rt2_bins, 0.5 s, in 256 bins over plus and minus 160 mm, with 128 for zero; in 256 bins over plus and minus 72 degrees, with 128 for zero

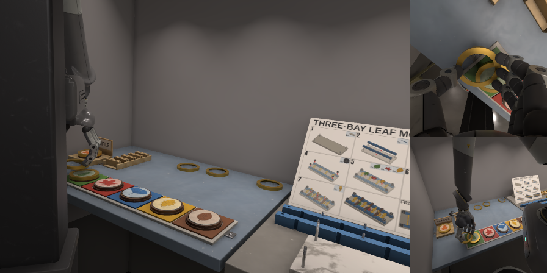R 463 -45 72, 1 6 -100, -10 -99 -6, 64, tips 0 -42 175, 30 38 178, 0 45 178, -30 40 178. Base. Camera -583 -176 358, 94 -30 -19, -29 -95 7

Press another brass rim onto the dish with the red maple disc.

0 52 59 128 134 128 128 172 128 128 128 128 128 128 128 128 128 128 128 128 128 128 128
